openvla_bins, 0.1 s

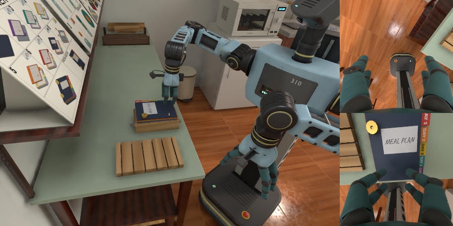R -7 -67 917, -11 79 60, -14 -61 78, 39, tips 19 -28 131, 19 27 131, -19 27 131, -19 -28 131. L 212 167 561, -5 78 62, -65 -50 57, 112, tips 19 66 131, 19 -66 131, -19 -66 131, -19 66 131. Base. Camera 1449, 6 -78 -62

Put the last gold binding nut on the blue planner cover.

124 121 139 125 100 116 90 128 128 128 128 128 128 128 128 128 128 128 128 128 128 128 128 128 128 255 128 128 128 128 128 128 128 128 128 128 128 128 128 128 128
